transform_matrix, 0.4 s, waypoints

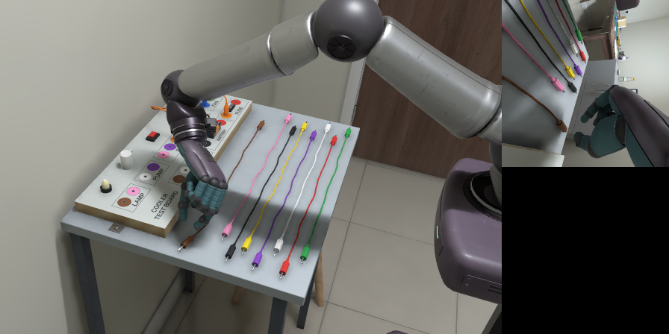R 571 153 874, 14 62 -77, -97 24 1, 8, tips 15 31 124, 15 63 126, 6 44 75, -10 40 66, -22 39 60. Base. Camera 288 787 1534, 22 -76 -61, -94 -32 7
matrix: -0.196 -0.970 0.144 0.571 -0.747 0.243 0.618 0.153 -0.635 0.013 -0.773 0.874; gripper: 0.008; thumb: 0.015 0.031 0.124; index: 0.015 0.063 0.126; middle: 0.006 0.044 0.075; ring: -0.010 0.040 0.066; little: -0.022 0.039 0.060
base: 0.000 0.000 0.000

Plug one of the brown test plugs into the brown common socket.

matrix: -0.200 -0.942 0.270 0.571 -0.526 0.336 0.781 0.157 -0.826 0.014 -0.563 0.829; thumb: 0.015 0.030 0.124; middle: 0.005 0.044 0.074; ring: -0.010 0.040 0.067; little: -0.021 0.039 0.060
